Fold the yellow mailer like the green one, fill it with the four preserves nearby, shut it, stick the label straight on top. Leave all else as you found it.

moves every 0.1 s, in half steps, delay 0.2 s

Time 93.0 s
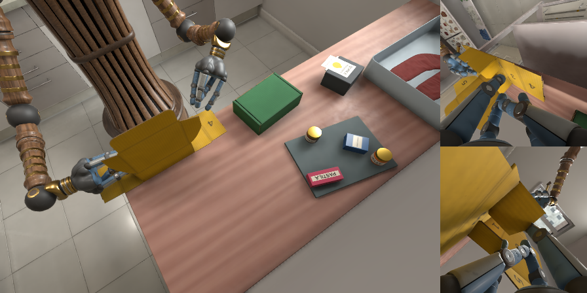C562 R401682335585514551510401509000t500529660i531506689m499537690r465503691e284678386 L465684403466557425512581557000t500472660i532495690m499463690r468496690e429697525

L481526536502480512500
Rr494476499 L481528534500482510500t500499499
Rr493476499 L479530533500482510500
L481526526502486508500
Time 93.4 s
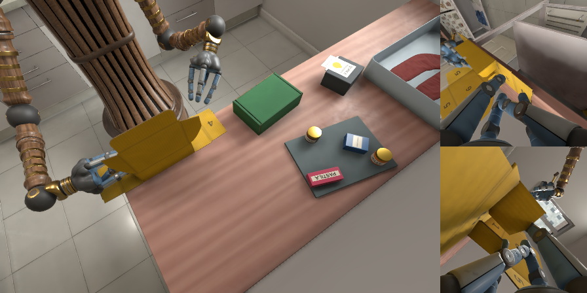C562 R401682335585514552511401509000t500529660i532506689m499537690r469503690e284678386 L462688411474554420496582557000t500472660i532495690m499464690r468496690e408702520

L488516514502494504500m500502500e460498485
Rr493476500 L496506504
Rr494476500
Lm500504499
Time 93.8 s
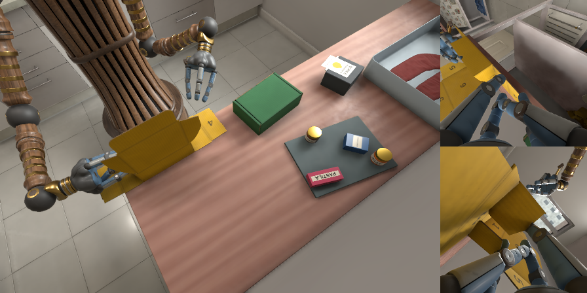C562 R400682335585513552510401509000t500529660i532506689m499537690r469503689e284678386 L459693416479552417485582555000t500472660i532495690m499463690r468496690e388703511

Rr493476500
hold
Ri505485501
hold
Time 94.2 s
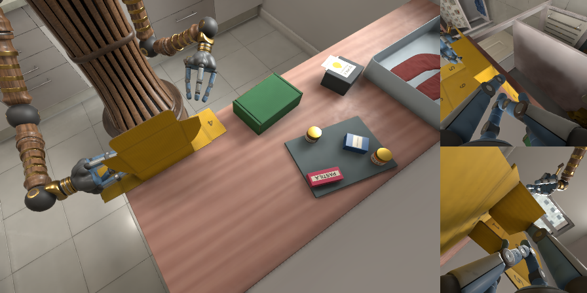C562 R400682335585513551511401509000t500529660i532506689m499537690r468503690e284678386 L459693416479553418485582556000t500472661i532495690m499464690r468496690e389703511

Lt500500499
hold
hold
Ri503485501 L500546496500488510500t500499500
Rr494477499 L498588492498476518500t500499499
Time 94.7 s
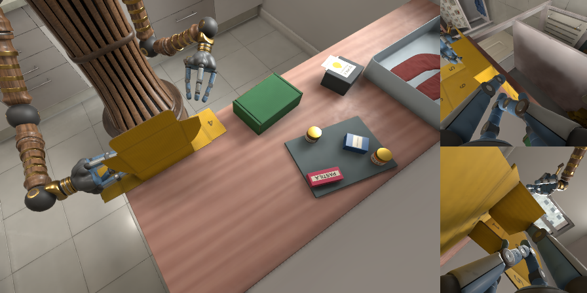C562 R400682335585513551511401509000t500529660i533506690m499537690r468503690e284678386 L459693416479553418485581556000t500473660i532495690m499465690r468496690e389703511

L494582484496474520500
Ri501484500r494477499 L497558478498476518500t500500499e437484466
R504526504i499484499r494477500 L511534472500484510500t500499499
Ri498484499r495477499 L521514467t500498499
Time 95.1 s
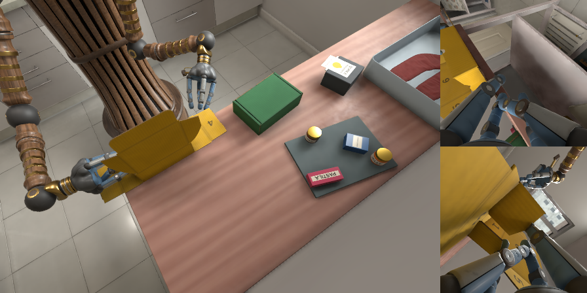C562 R400682335585513552511401509000t500529660i534506691m499537690r469503689e284678386 L459709413487548413464579550000t500473660i532495690m499465690r468496690e372700503

L525496463
Ri505484500r495476500 L525482463
Ri505484500r492476501 L518462480t500499500
Ri504484500r493476501 L508442494
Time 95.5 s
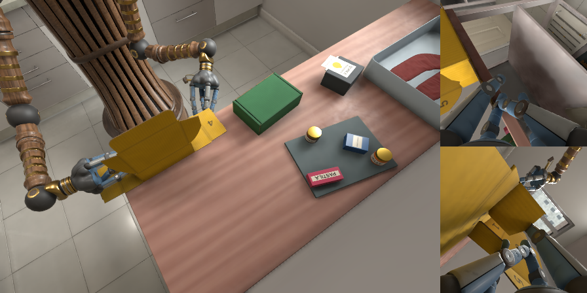C562 R400682335585513551511401508000t500529660i531506690m499537690r470504689e284678386 L464709405488549413462578549000t500473661i532495690m499465690r468496690e381701506

L502432496496510494500t500499499
Ri502484500r495476499 L502434492494522488500t500498498
Rr494476499 L502444490494528486500
Rr495476499 L500454488494530484500
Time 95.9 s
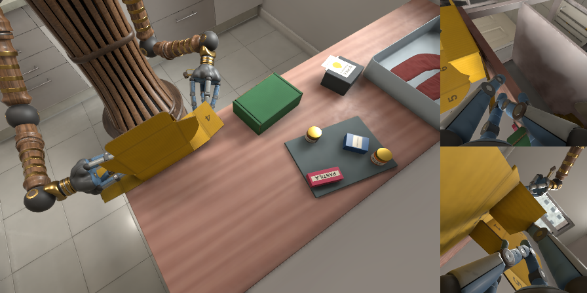C562 R400682335585513551511401508000t500529660i532506689m499537690r466504690e284678386 L465695403484548414470581551000t500472661i532495690m499465690r468496690e395703514

Ri501483500r496476499 L500464484494530484500t500499498m500502499e613486549
Ri500483500 L500470484496528486500
L500474484496528486500t500500499m501501499
Ri500483500r496476499 L498476482496530484500t500497496
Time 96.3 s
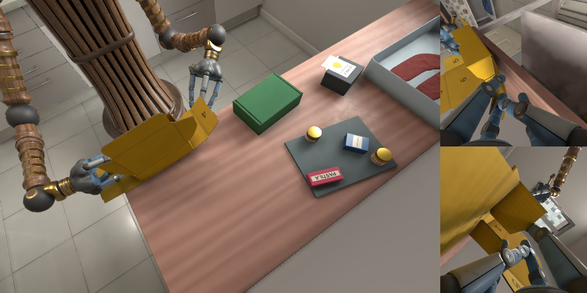C562 R399682335585514551511401508000t500529660i533506689m499537690r467504690e284678386 L464687400471548418491584553000t500472660i532495690m498465690r468496690e420700524

R510526510502498502500i500483500 L499476478496530484500t500497497m501501500
Rr497476499 L499478476498530486500t500499499m501504499
Rr497476499 L495478472500530486500
Ri500483500r497476499 L493478470500528486500m501502500
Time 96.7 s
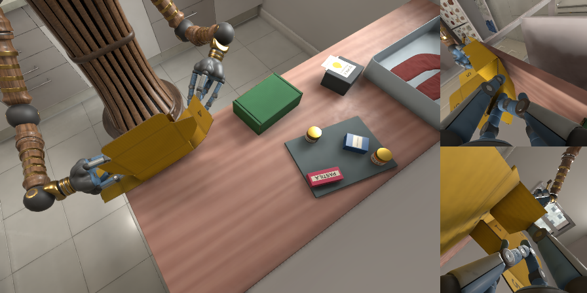C562 R400682335585513551511401509000t500529660i533506690m499537690r468503689e284678386 L463682396458551425514585551000t500472659i532495690m499467689r468496690e442692526

L491478466500528486500t500500499
L491478462500530488500t500500499e577444464
Ri502482500 L489480458504530488500t500500499e577438454
Ri503482500 L487484454508528488500t500499499e571434442
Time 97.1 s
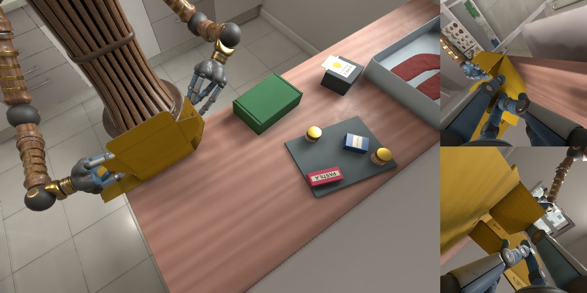C562 R400682335585514551511401509000t500529660i533506690m499537690r469503689e284678386 L461677388447557437534582545000t500474660i532495690m499468689r468496690e461680520

Rr496476500 L485484450510528488500
Rr496476500 L483484446510526488500m500502500
Ri502482500r495476500 L481486446512522484500
Rr495476500 L481490452513516478500t500499499
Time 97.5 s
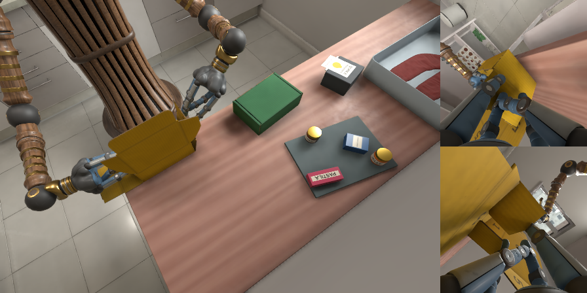C562 R401682335585514551511401509000t500529660i533506690m499537690r468504690e284678386 L458673378441566454551575542000t500474660i532495690m499468689r468496690e475664505

Rr496476499 L483498460515510476500m500500499
Ri502482499r498476499 L485508468515506476500t500499499m499499500
Rr505476497 L487518478514502480500m499499500
Ri501482499r505476497 L492528488510500484500m498501500
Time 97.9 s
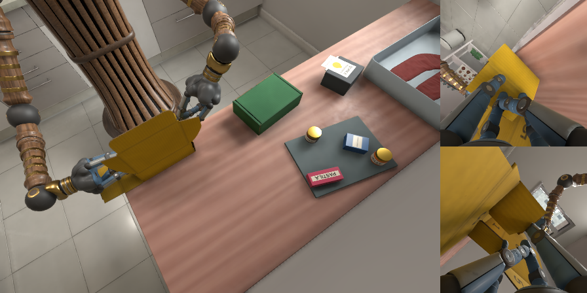C562 R401682335585514551511401509000t500529660i533506690m499537690r466504691e284678386 L455673370449580468567560543000t500474660i532495690m501469688r468496690e481651490

Ri501482499r502476497 L496534494506498488500t500500499m498501500e502492488
Ri500482499r496476499 L500534498506498492500m498502499
Ri500482499r494476499 L500532498r498503500
Ri500482499 Lt500498499m499502500r498505500
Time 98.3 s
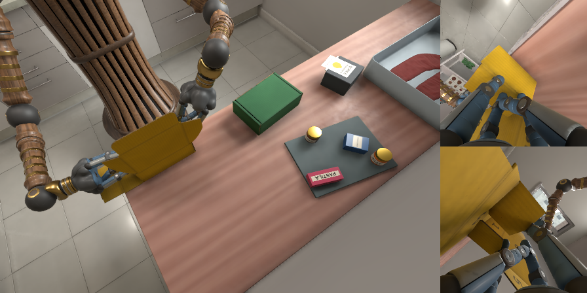C562 R401682336585514552511401509000t500529660i529505688m499537690r469503689e284678386 L455676368455585472572553546000t500474660i532489689m499466690r470493689e482648487

Ri501482500r495476499 Lm499503500r497506501
Rr495476499 Lt500498499m499505500r497507501
Ri503482501r496476499 L492524496502498494500r499501500
Rr497476499 Lt500499499i499509500m500507499r501499500
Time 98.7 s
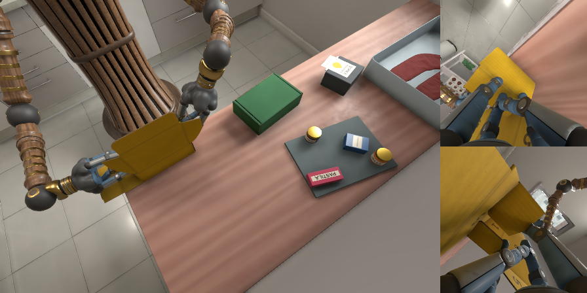C562 R401682336585514551511401509000t500529660i527505688m499537690r468504689e284678386 L456677369454585473571553546000t500474660i532487689m499465690r467498690e482647486

Ri504482501r495476500 Lt500499499i500514500m500508498
R502522502i505482501 Li500515500m500507498
R498506504i506482501 Lt500499499i500513501
R492488508502498504500i507482501e490498496 Li497514500m501507498
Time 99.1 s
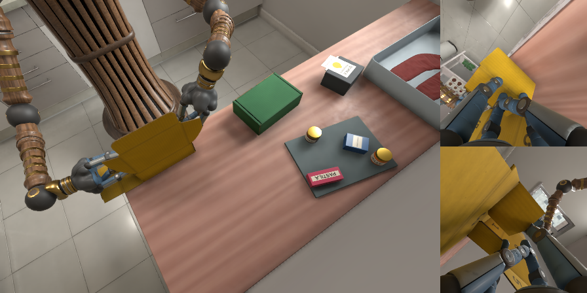C562 R401682336585514551511401509000t500529660i530505689m499537690r468503690e284678386 L455677369454585474572553546000t500474661i532487689m498466690r468497690e482647486

R492474516500498506500i507486501e484500500 Li497514500
R495462524498502508500i507489501r501483498e480506510 Li498515500
R495452536494510516500i503499501r503492499 Li497516500m500508498
R497450544489514522500i497514500r504510500 Li496517500
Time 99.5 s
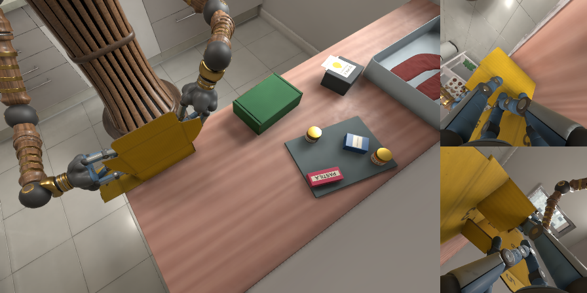C562 R400676339584518551515402510000t500529660i536487690m499537690r463481689e281679387 L455677368454585474571553546000t500474661i533488689m499466690r468497690e483647486

R509462542485510526500i495518499r504519501 Lt500500499i496518500
R527474537485506528500i496512499r503518500 L494526498i497519500m501507498
R549482535487502530500i499507500r501512500 Li498520500
R567484534487498530500t500502498i500503500r500508500e524448435 Lt500499499i498521500
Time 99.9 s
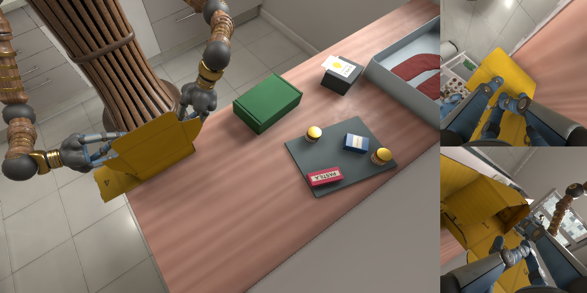C562 R402668347582540540535408518000t500528660i532502689m499536690r468495690e276679388 L455677368454585474571553546000t500475660i532489689m498468690r468497690e482647486

R579482532491494528500e544432421 Li498521500m501506498r500499500
R585480530497490528500r500503500 Li499521499m501507497
R589480528503486526500t500501499 Li497521498m501508497
R585486524505486524500 L496528500498498494500i496522498m501507498
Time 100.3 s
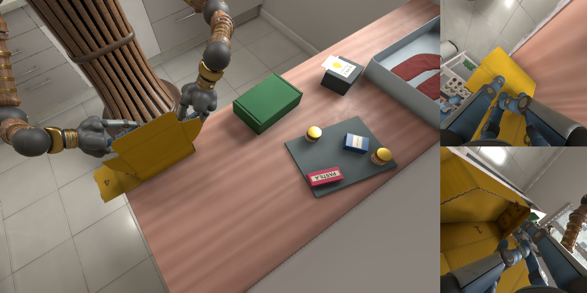C562 R418665355569560541554420526000t500529660i532505689m499537690r468503690e286665372 L455677368454585474571553546000t500475660i531492690m499469689r468497690e482647486

R561514521502490516500 L496526502490498506500i501504500m500505498
R530542515498496510500e530488495 L500512506482498520500i504491501m499506498r499497500
R504558508494500508500 L500512510481498526500i504488501m499508498
R492560498494500506500 L500512508481498528500i502488501m499508498r499496500
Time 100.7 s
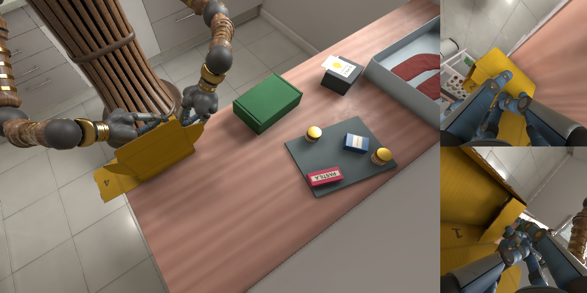C562 R432668359556568547563428530000t500529660i532505689m499537690r468504689e301654364 L455680368448579469567561543000t500474660i529507689m500468688r468499690e480653489

R492562498494500506500 L502512508481498530500m500509498r500495499
R498564500494500508500 L502510506479498531500i500495500m500505499
R504558506496498508500r499496501 L504510506481498530500i500497500m500497500
R510552510496498506500r498495501 L504508506483498528500i501497500m500495500r500500501
